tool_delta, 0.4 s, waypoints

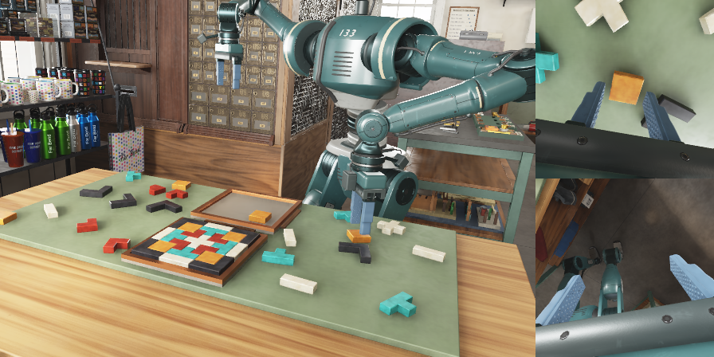R -121 127 1447, 0 100 0, -49 0 87, 110. L 215 355 879, 0 100 -1, 15 -1 -99, 50. Base. Camera 403, 2 29 96, 100 -5 0

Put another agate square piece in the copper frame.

R500500500 L500501510500500500500 B500500500
